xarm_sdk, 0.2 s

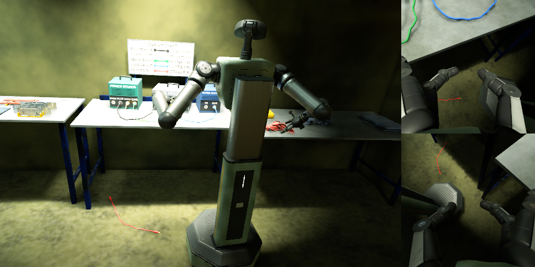R 139 -407 974, 45 49 -75, 74 -67 1, 43, tips 0 -31 144, 23 101 131, 0 30 146, -23 100 131. L 372 337 1003, 59 -42 -69, -58 -82 0, 35, tips 0 27 145, 23 -102 130, 0 -25 147, -23 -101 131. Base. Camera -1371 600 1669, 88 -23 -41, -22 -97 7
right.set_servo_cartesian([139.1, -406.9, 974.0, 179.5, -41.7, 48.1])
right.set_gripper_position(289)
right.move_thumb(0.0, -31.0, 144.5)
right.move_index(23.0, 101.0, 130.7)
right.move_middle(0.0, 29.6, 146.1)
right.move_ring(-23.0, 100.2, 131.3)
left.set_servo_cartesian([372.4, 337.1, 1002.7, 179.7, -46.5, -34.9])
left.set_gripper_position(233)
left.move_thumb(0.0, 27.2, 145.0)
left.move_index(23.0, -102.1, 129.7)
left.move_middle(0.0, -25.1, 146.6)
left.move_ring(-23.0, -100.7, 130.9)
base.move(0.0, 0.0, 0.0)

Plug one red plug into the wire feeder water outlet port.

right.set_servo_cartesian([139.2, -406.5, 974.2, 179.5, -41.6, 48.2])
right.set_gripper_position(290)
right.move_thumb(0.0, -31.1, 144.4)
right.move_index(23.0, 103.2, 128.5)
right.move_ring(-23.0, 103.4, 128.2)
left.set_servo_cartesian([372.4, 337.5, 1002.6, 179.7, -46.5, -34.9])
left.set_gripper_position(236)
left.move_thumb(0.0, 27.1, 145.1)
left.move_index(23.0, -102.0, 129.9)
left.move_middle(0.0, -25.2, 146.6)
left.move_ring(-23.0, -102.8, 128.9)
base.move(-33.6, 43.7, -4.2)
